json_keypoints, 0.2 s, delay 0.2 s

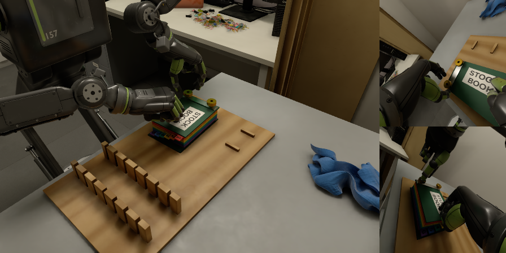R 460 33 861, 22 38 -90, 44 78 44, 0, tips 21 44 80, 17 51 125, 6 44 74, -10 40 67, -23 39 60. L 414 142 892, 0 -1 -100, -48 -88 1, 38, tips 15 -20 124, 24 -73 125, 6 -74 126, -10 -40 66, -22 -40 59. Base. Camera 870 -370 1314, -51 58 -64, 75 66 -1
{"right": {"points": [434.2, -12.3, 969.3, 456.0, 25.4, 857.1, 464.9, 41.1, 865.8], "thumb": [21.0, 43.8, 80.5], "index": [16.7, 50.8, 125.4], "middle": [6.3, 43.7, 74.2], "ring": [-9.7, 40.0, 66.6], "little": [-22.7, 39.0, 59.8]}, "left": {"points": [413.9, 142.6, 1011.6, 399.7, 116.5, 891.8, 427.4, 167.4, 891.4], "thumb": [15.2, -20.4, 124.3], "index": [24.0, -73.2, 124.9], "middle": [6.3, -73.5, 125.8], "ring": [-9.6, -40.2, 65.6], "little": [-21.6, -39.6, 59.3]}, "base": [0.0, 0.0, 0.000]}

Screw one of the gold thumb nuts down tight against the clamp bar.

{"right": {"points": [435.7, -11.6, 962.0, 456.8, 24.8, 849.1, 465.8, 40.5, 857.6], "thumb": [21.0, 43.9, 80.5], "index": [15.7, 54.8, 126.4], "middle": [6.2, 43.5, 74.9], "ring": [-9.9, 39.8, 66.9], "little": [-22.6, 39.0, 59.7]}, "left": {"points": [415.5, 145.3, 995.0, 401.1, 118.9, 875.3, 429.0, 170.2, 874.8], "thumb": [14.9, -19.9, 124.6], "index": [24.0, -73.3, 124.9], "middle": [6.3, -73.4, 125.8], "ring": [-9.5, -40.2, 65.2], "little": [-21.3, -39.7, 58.7]}, "base": [0.0, -0.1, 0.000]}
